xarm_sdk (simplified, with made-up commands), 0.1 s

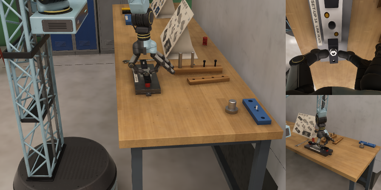R 496 -112 74, 6 0 -100, 100 2 6, 24, tips 0 -25 157, 30 124 157, 0 22 160, -30 125 157. Base. Camera 517 -1674 775, -2 88 -47, 100 2 -1
arm.set_servo_cartesian([496.2, -112.0, 73.7, 176.4, 0.1, 91.4])
arm.set_gripper_position(134)
arm.move_thumb(0.0, -24.8, 157.4)
arm.move_index(30.3, 124.3, 156.6)
arm.move_middle(0.0, 22.5, 159.8)
arm.move_ring(-30.3, 124.6, 157.1)
base.move(0.0, 0.0, 0.0)

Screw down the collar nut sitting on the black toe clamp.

arm.set_servo_cartesian([496.4, -112.0, 74.7, 176.4, 0.1, 108.9])
arm.set_gripper_position(92)
arm.move_thumb(0.0, -20.3, 157.4)
arm.move_index(30.3, 123.8, 157.3)
arm.move_middle(0.0, 18.0, 159.8)
arm.move_ring(-30.3, 124.6, 157.3)
